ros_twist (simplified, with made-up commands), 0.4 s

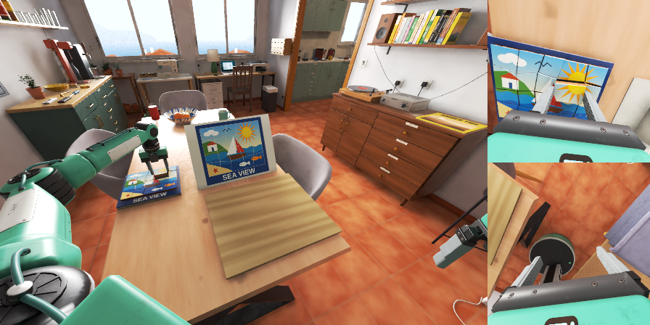R 425 -285 253, 0 0 -100, 0 -100 0, 110. L 573 686 58, 0 0 -100, 71 -70 0, 59. Base. Camera 134 38 580, 74 34 -58, 41 -91 0

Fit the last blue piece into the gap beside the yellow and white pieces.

right_twist: {linear: {x: 0.000, y: 0.000, z: 0.000}, angular: {x: 0.00, y: 0.00, z: 0.00}}
right_gripper: {position: 0.110}
left_twist: {linear: {x: 0.002, y: -0.003, z: 0.001}, angular: {x: 0.00, y: 0.00, z: 0.00}}
left_gripper: {position: 0.045}
cmd_vel: {linear: {x: 0.000, y: 0.000}, angular: {z: 0.000}}
